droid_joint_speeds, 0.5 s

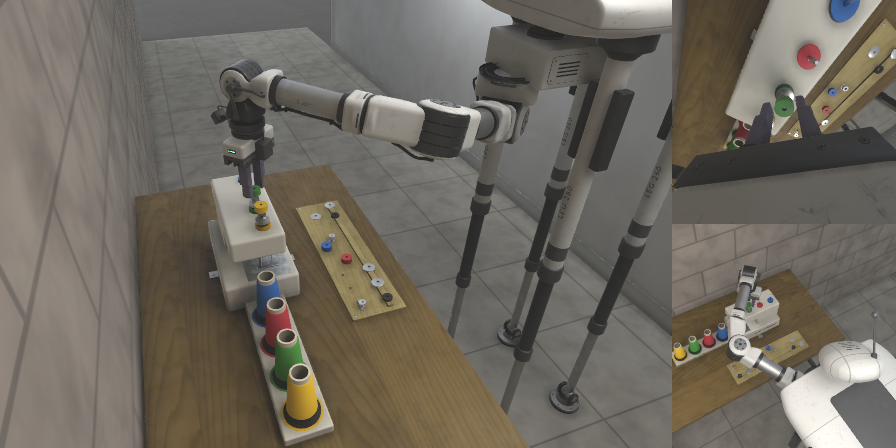R joints -41 106 86 82 75 95 3, 815 -17 241, 1 0 -100, -71 -71 0, 33. Torso joints 580. Base. Camera 949 869 775, -27 -77 -58, -94 33 0

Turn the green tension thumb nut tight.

[0.01, 0.13, 0.16, -0.01, -0.15, -0.12, -2.01, 0.70, 0.000, 0.000, 0.000, 0.000]
